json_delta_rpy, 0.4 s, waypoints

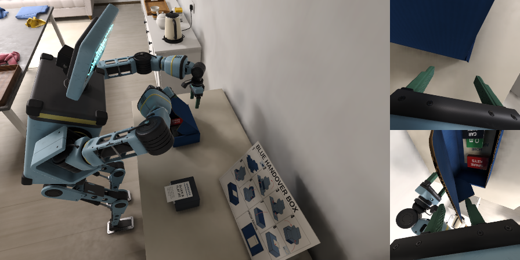R 494 63 245, 50 56 -66, -80 0 -60, 45. L 652 152 116, -11 -8 -99, 0 100 -8, 89. Base. Camera 336 -804 997, 21 63 -75, 96 -29 3

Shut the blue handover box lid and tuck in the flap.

{"right": {"position": {"x": 1.2, "y": -0.2, "z": -6.2}, "rotation": {"roll": 0.0, "pitch": -1.1, "yaw": 0.0}, "grip": 0.00}, "left": {"position": {"x": -2.2, "y": -22.5, "z": -12.4}, "rotation": {"roll": 0.1, "pitch": -0.9, "yaw": -0.3}}, "base": {"forward": 0.2, "left": 0.0, "turn_left": 0.0}}
